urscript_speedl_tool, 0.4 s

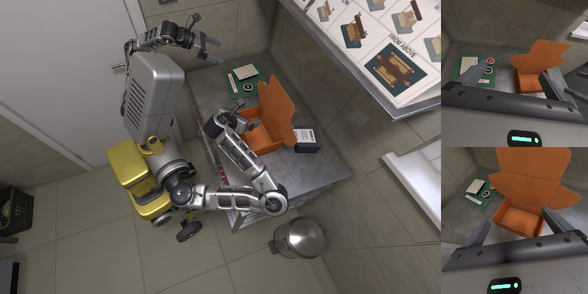R 98 654 488, 54 56 63, 79 -8 -61, 110. L -5 567 747, 88 47 7, 10 -5 -99, 110. Base. Camera 933, 0 88 47, 100 0 0

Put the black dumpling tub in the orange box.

speedl(in_tool([0.000, 0.000, 0.000, 0.00, 0.00, 0.00]), a=5) # right
rq_move(0) # right
speedl(in_tool([0.000, 0.001, 0.001, 0.00, 0.00, 0.00]), a=5) # left
rq_move(0) # left
set_base([0.011, 0.001, -0.444])
